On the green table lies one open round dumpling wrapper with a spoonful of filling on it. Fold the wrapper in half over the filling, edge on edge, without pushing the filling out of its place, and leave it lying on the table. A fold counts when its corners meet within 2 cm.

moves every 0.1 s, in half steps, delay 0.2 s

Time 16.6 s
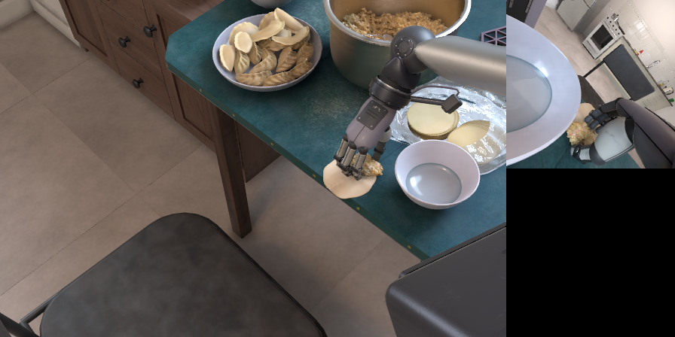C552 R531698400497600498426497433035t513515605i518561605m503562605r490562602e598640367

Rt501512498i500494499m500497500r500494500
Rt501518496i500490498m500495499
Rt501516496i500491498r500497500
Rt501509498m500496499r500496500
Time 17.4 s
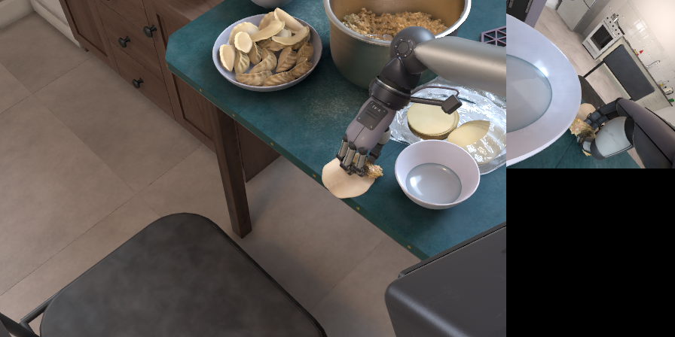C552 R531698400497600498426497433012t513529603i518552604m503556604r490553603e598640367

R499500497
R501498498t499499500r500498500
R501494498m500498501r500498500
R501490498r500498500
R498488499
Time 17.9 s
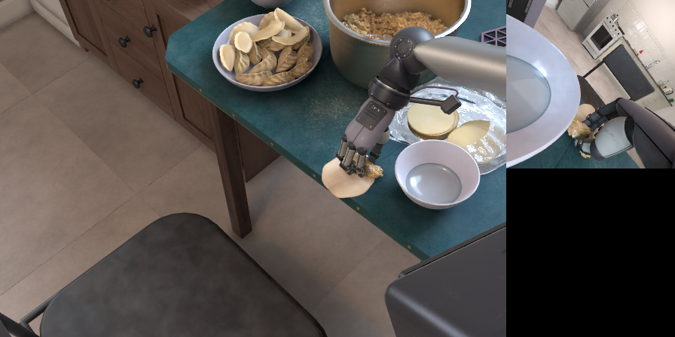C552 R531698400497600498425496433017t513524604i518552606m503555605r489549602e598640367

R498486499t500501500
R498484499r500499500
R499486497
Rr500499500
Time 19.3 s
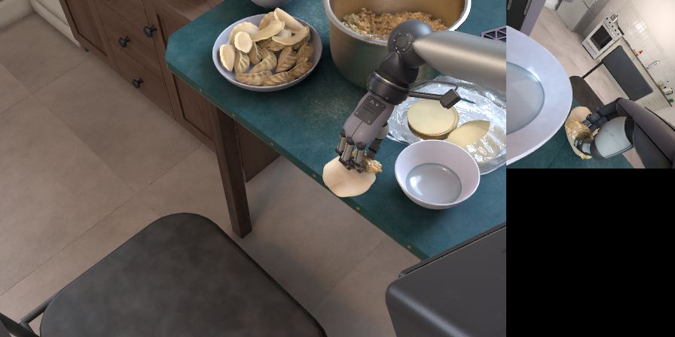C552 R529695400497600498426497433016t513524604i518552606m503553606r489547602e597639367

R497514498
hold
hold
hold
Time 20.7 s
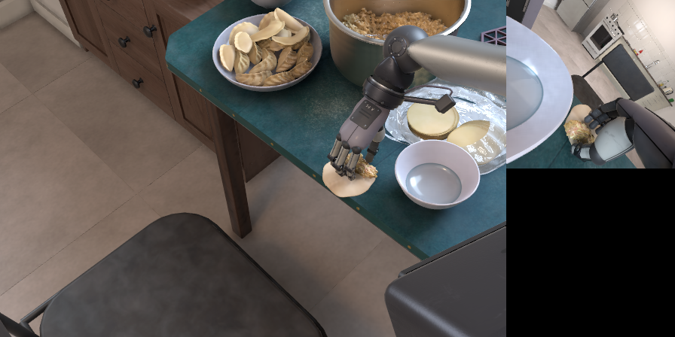C552 R528697400497600498425496433036t513515605i518563606m503563606r489563602e596640368

R499496497
R499490497
R501482498
R497472496502502497500
R494464494508506490500
R478466486514510483500e499484497
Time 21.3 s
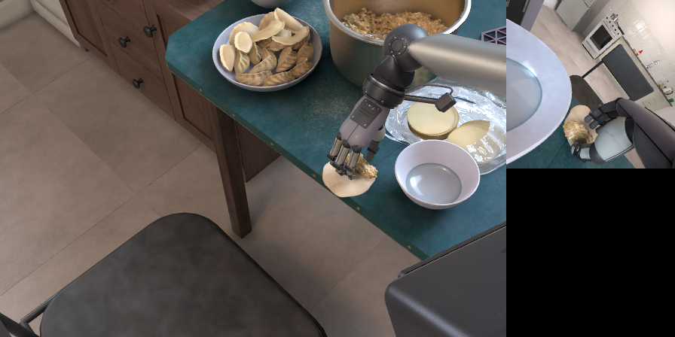C552 R529696400497600498425497433036t513515605i518563606m503563606r489563602e597639368

R457476474520514477500
R452486471520512477500
R466494479
R484496491506504494500
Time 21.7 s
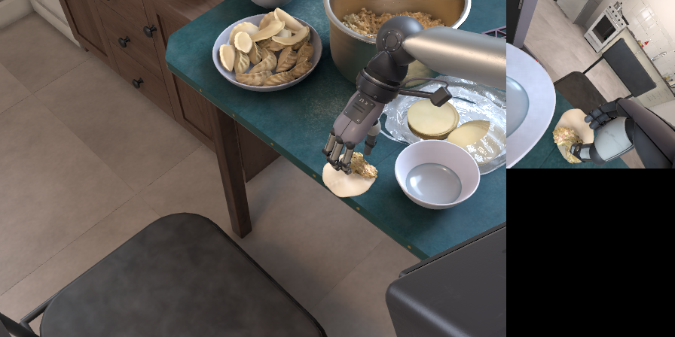C552 R525691397508600506422510438036t513515605i518563606m503563606r489563602e595635367

hold
hold
R499498497
R496500495501500498500t500506500i500495500m500495500r500495500
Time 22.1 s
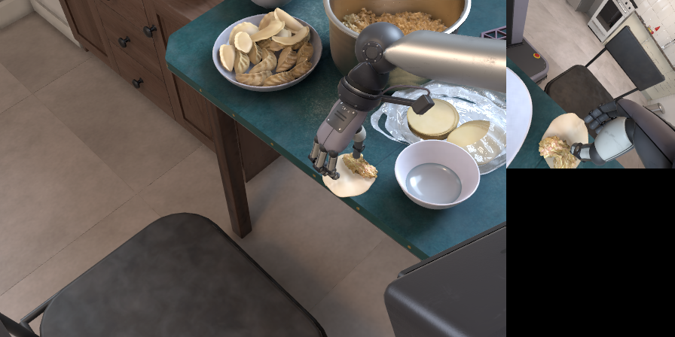C552 R522691396512599509421516441036t513515605i518563606m503563606r489563602e594634368

R482506488510500487500t500507500i500494500m500494500
R466514479518500476500i500494500m500494500r500494500
R459520475525500468500t500508498i500495499m500497499r500497500
R463524472527502464500t500501500i500498500
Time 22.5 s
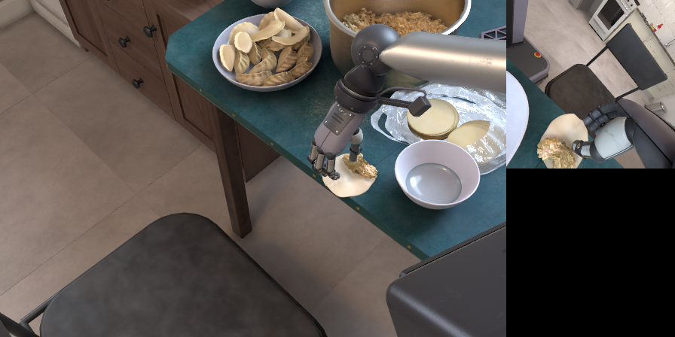C552 R520692395518597514422523441024t513521605i518558606m503558606r489558602e591632368

R473528478528502463500
R480532482528502463500i500501500
R488534489528502463500
R494534494529500464500m500500501e430482498
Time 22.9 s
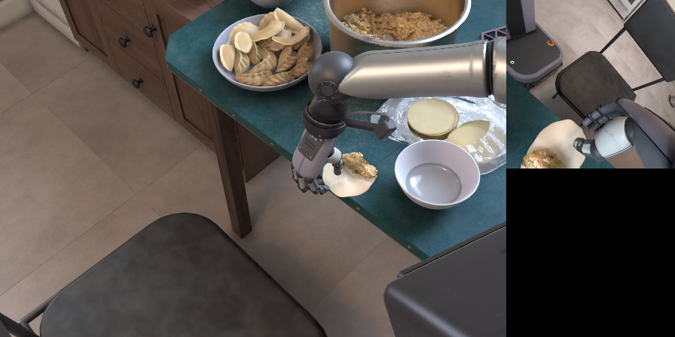C552 R515696391539588528429548448021t513523605i518556605m503556605r489557602e579625369

R500526500529500464500
R504518505527500464500
R504508505518500476500
R502502501510500487500
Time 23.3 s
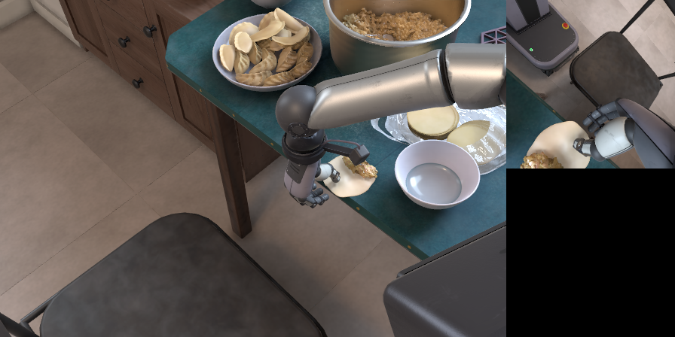C552 R515700391554574540440567456022t513522605i518556605m503556606r489557602e570623368

hold
hold
hold
R502496501t500506500i500496500m500494500r500494500
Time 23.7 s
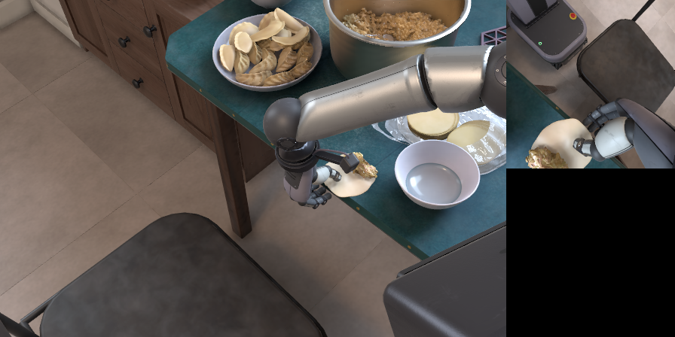C552 R516701392560567544446574461022t513522605i518557605m503556606r489557602e564621367

R505494503
R505490503t500506499i500495500m500494499r500494500
R502486501t500506499i500495500m500494499r500494500
R500486500t500505500i500495500m500498499r500494500
R500486500i500495500r500499499
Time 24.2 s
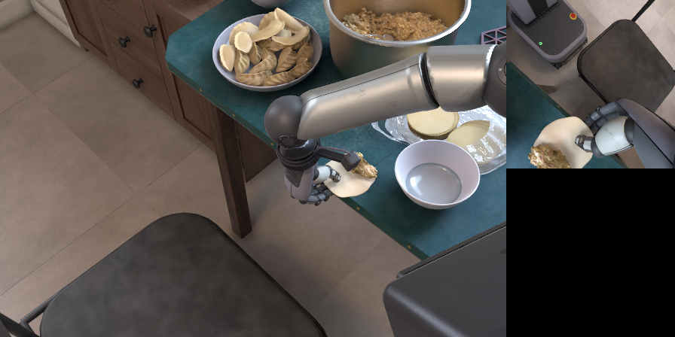C552 R516700393560567544446574460010t513529604i518551605m503552606r489550603e565621367

R500488500t500503500i500495500
R500488500t500505500i500495500
R500490500i500494500
R502490501499500502500t500505500i500494499
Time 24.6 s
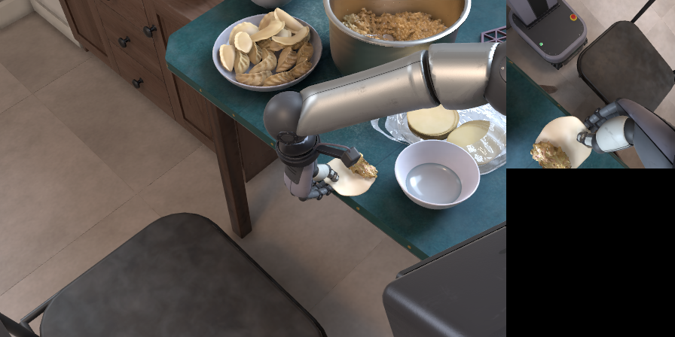C552 R516698393560567544446574460003t513534605i518545606m503552606r489549602e565620367

R507484504491500511500t500507499i500493498
R511478509485500523500t500506498i499496498
R517472511478500531500m501497499
R521468512476500535500
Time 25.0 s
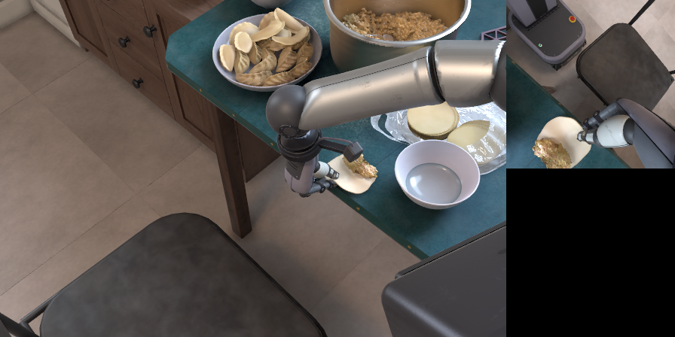C552 R516696393558570542443571458001t513535606i519544606m503551605r489549602e567620367

R524468514474500534500i499495499m500499500
R529472514473500536500
R533476518473500536500
R537482520475500536500
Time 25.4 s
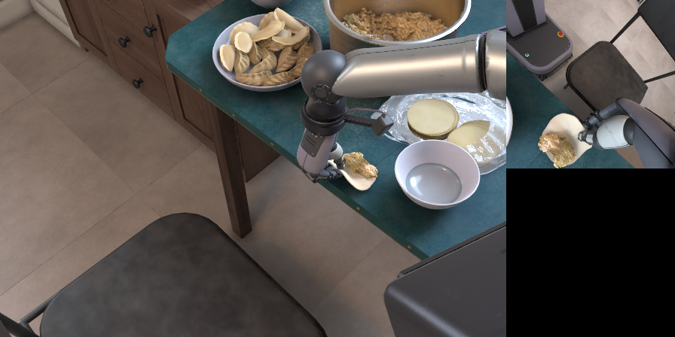C552 R520692396540587529430549449000t512535605i518545606m503549605r489549602e583624368

R538490521476502535500t501505499
R539496520476502535500
R539506520474500534500
R535510519475500532500
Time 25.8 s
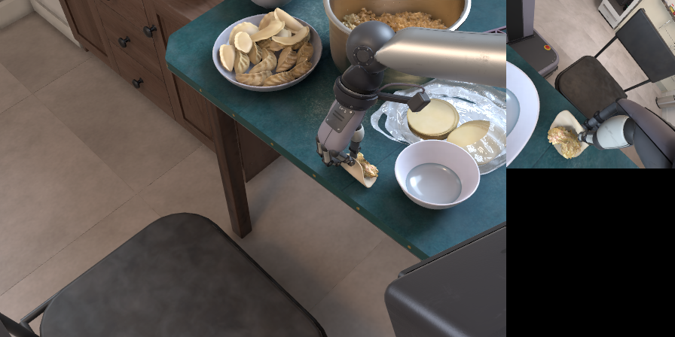C552 R526690399520597515422525443000t512535605i518544606m503549605r489549602e594631367

R524510514483500523500
hold
hold
hold
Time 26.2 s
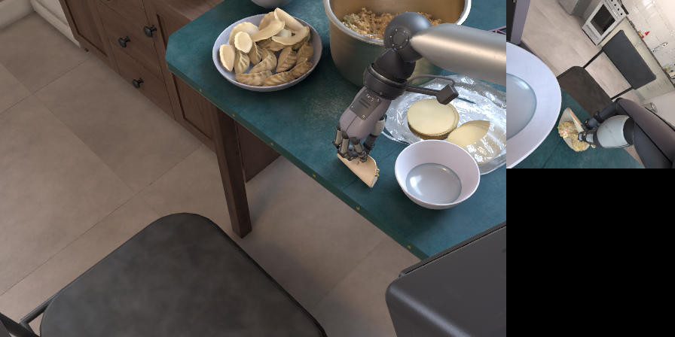C552 R530692401506600504419507441000t512535605i518544606m503549605r489549602e599636366

hold
R497494496507502492500t501504499i500497499r500501500
R498490492511504483500t501498499i500502500m500502500r500503500
R507490492518508476500t501492499i500507499m500504500r500504500e505492496
R517496494517510473500t501491499i500509499r500504500
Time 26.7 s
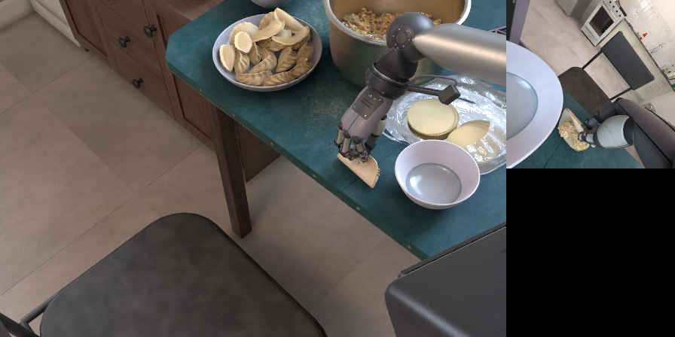C552 R530691401507600505419509442000t512534605i518544606m503549605r489550602e599636366

R524504497516510475500t501492500i500509499
R523512497513508480500t500496500
R515520497i500502500
R510524499
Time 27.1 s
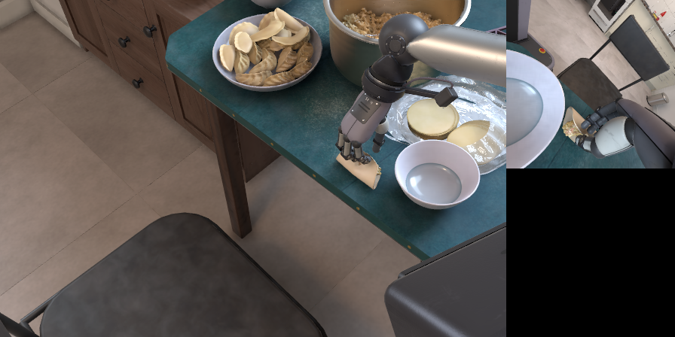C552 R534691401522596514419527448015t513526604i518553605m503553605r489554602e600635365

R504518500
hold
hold
Rm500502501
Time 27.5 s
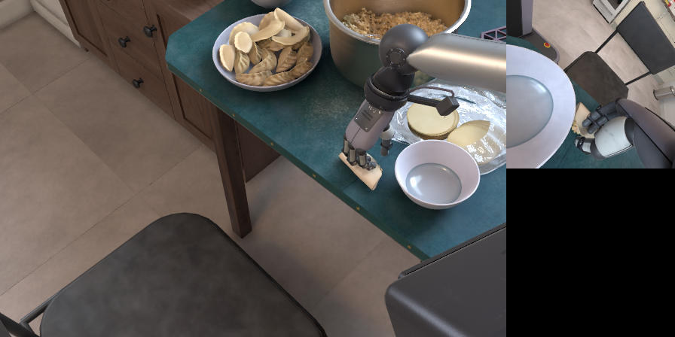C552 R535694401526595516419531450015t513525604i518553605m503553605r489554602e601636365

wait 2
R506502501
R511502504i500501501
R515500506m500502501
R515500506
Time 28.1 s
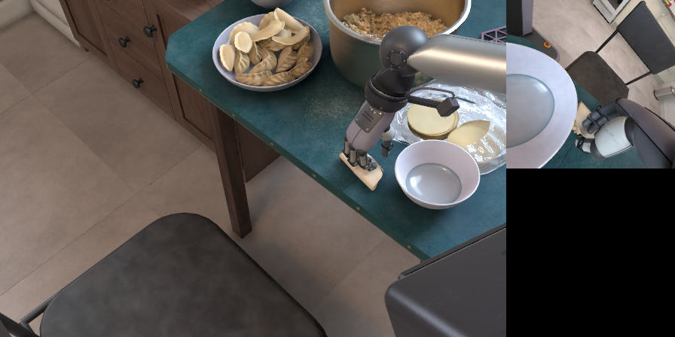C552 R536695401526595516419531450016t513525604i518553605m503553605r489554602e601636365

R511496504m501502501
R506490501
R503476499
R498462499i500499499
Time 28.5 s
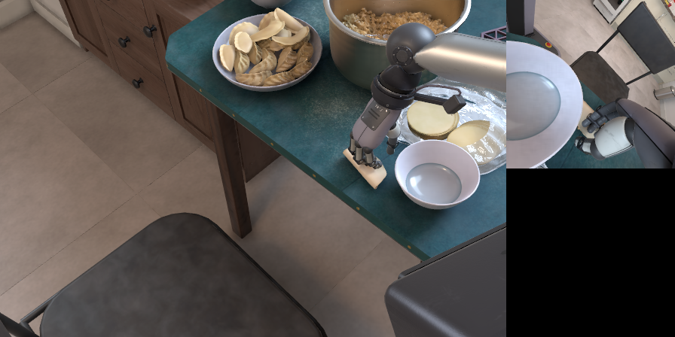C552 R538694402526595516419530450017t513525604i518554606m504555606r489554602e602637364

R480450498m499499499
R461448496
R435456494
R422470488m500499500
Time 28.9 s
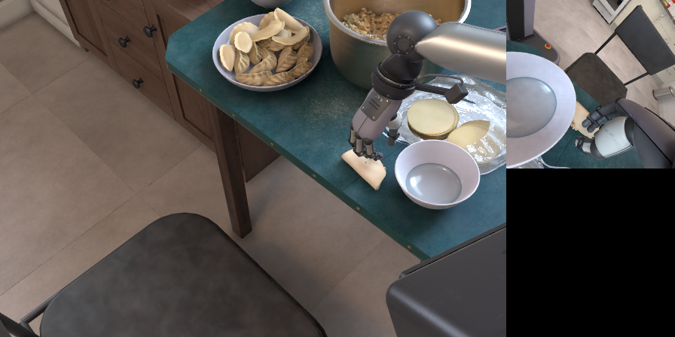C552 R536687402526595516419530450016t513525604i518553605m503554605r489554602e600634365

R437482490
hold
R488496498500500500500
hold
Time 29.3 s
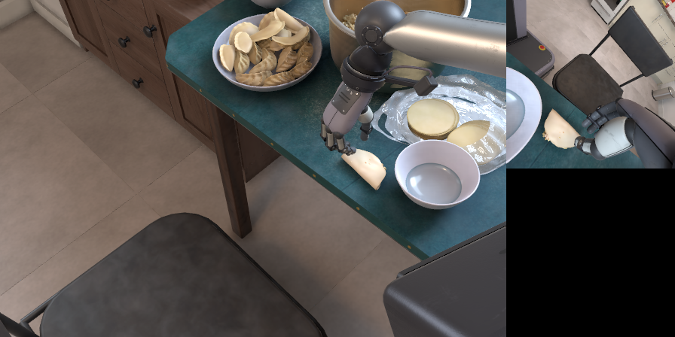C552 R525683401526595516419531450016t513525604i518553605m503554605r489554602e592629366

hold
hold
R472496493t500491500i500509500m500509500r500509500
R444494489t500483500i500517500m500516500r500517500
R419492485t500476500i500524500m500521500r500522500
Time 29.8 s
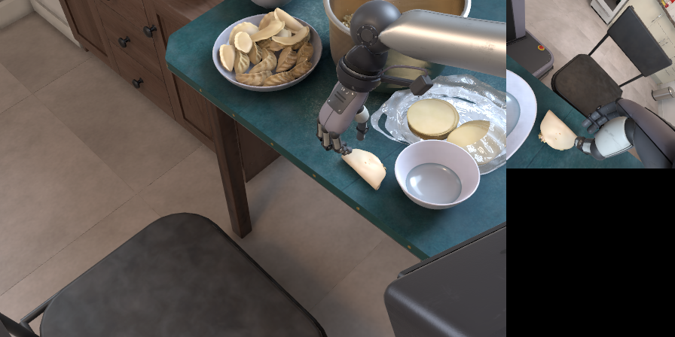C552 R525683401526595516419531450017t513525604i518554605m503554605r489554602e591628367

R411492483t500475499i500526499m500524500r501521502
R420494483t500480499i500519499m500521500r500518500
R437494486
R461494492r500507499
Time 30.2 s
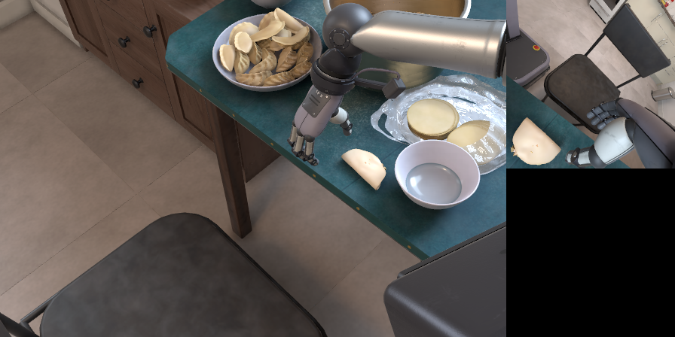C552 R512682398527595516419531450072t513498605i518583605m503580606r490581603e579625368

hold
R495498497t500499500
hold
hold
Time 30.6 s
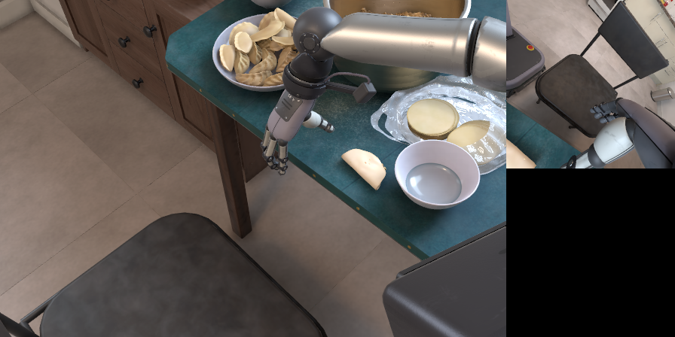C552 R506682397526595516419531450081t513490603i518589604m503589606r490590602e575624368

R540502511500498496500e527510501
R579506523500496491500e547516501
R611510534501494487500e563520498
R619510537499494486500e562520496
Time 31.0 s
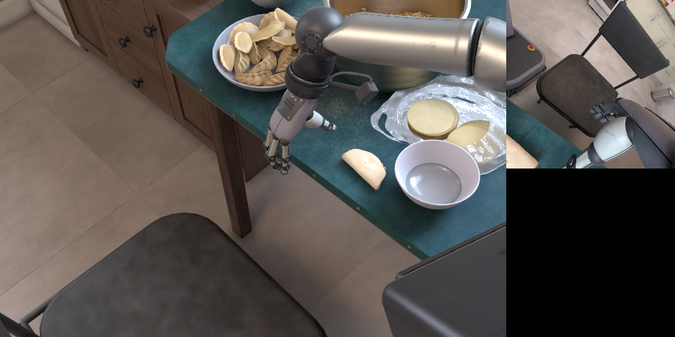C552 R509682398527595516420532449081t512489603i518589604m503589606r490590602e576624368

R620510535498494483500
R614512534500494484500
R587520525500496488500
R553528516
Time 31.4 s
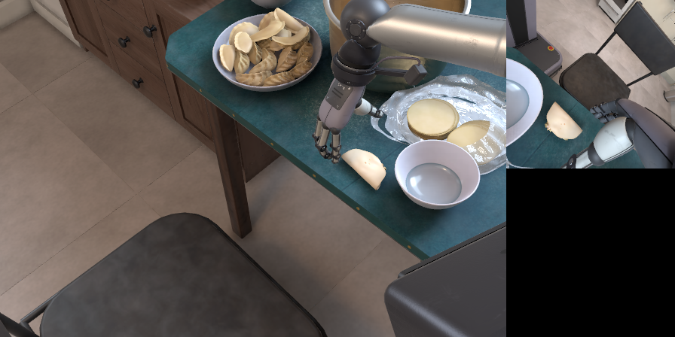C552 R531684405535592517425539446081t513489603i518589604m503589606r490590602e589628367

R524530506
R506528501
R501522498
R498516499
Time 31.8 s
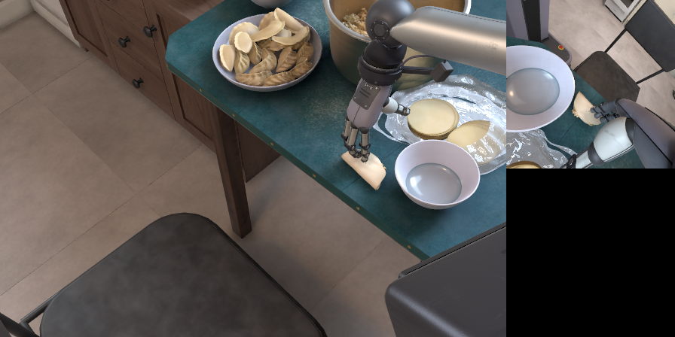C552 R538689408537591517427540445081t513489603i518589604m503589606r490590602e592630367

R500510500
hold
Ri500501500
Rm500501499
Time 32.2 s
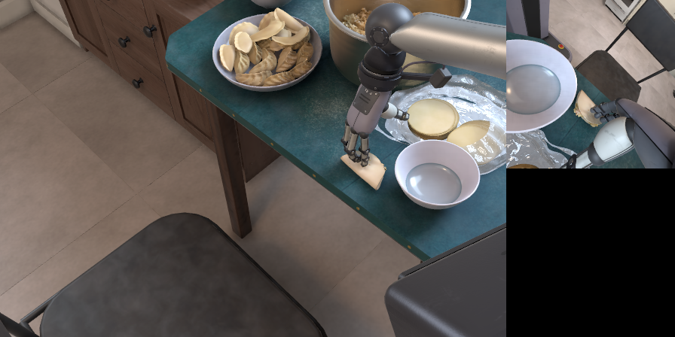C552 R538691408537591517427540445081t513489603i518589604m503589606r490590602e592631367

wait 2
Rm500501500
hold
Ri500502499
Rm500501501
R499498497
R499492497
R499484497i500503499
R499474497
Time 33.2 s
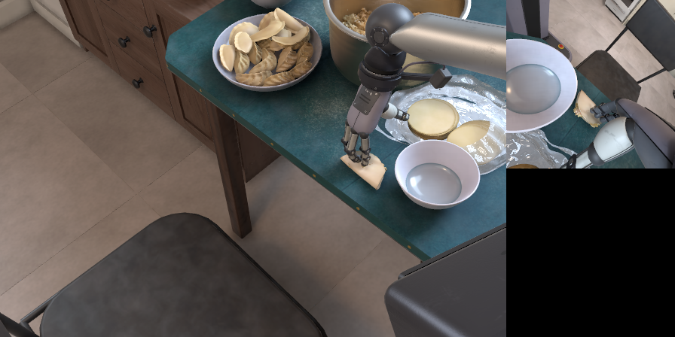C552 R538691408537591517427540445081t513489603i518587605m503589605r490590602e592631367

R495466497i500502499
R489460496
R488466498
R489478499m500499500
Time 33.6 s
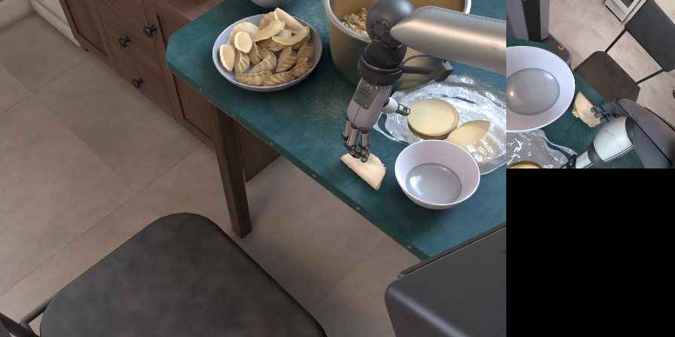C552 R538687407538591517427541445081t513489603i518589604m503590606r490590602e592630367

hold
R498496499
hold
hold
